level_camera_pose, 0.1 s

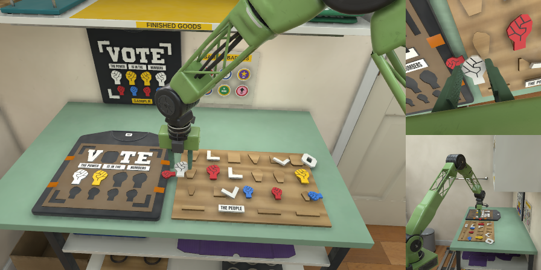R -55 588 609, 1 100 0, 100 -1 -9, 43. Base. Camera 648, 1 61 80, 100 -2 0
R486647402501600500600499491043 B500500500

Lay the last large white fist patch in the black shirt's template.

R473648401500600500600500491043
